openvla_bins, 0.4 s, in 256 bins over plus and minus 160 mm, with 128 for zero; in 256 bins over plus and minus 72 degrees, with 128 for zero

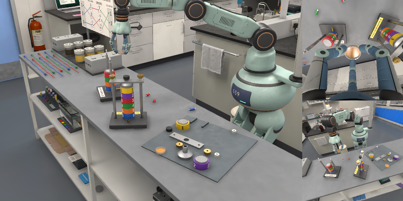R -147 -254 1618, -4 90 44, -26 42 -87, 35, tips 0 -24 146, 22 13 147, -23 13 146. Base. Camera 783, -2 -90 -44

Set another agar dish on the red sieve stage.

128 128 128 128 128 128 36 128 128 128 128 128 128 128 128 128 135 82 128
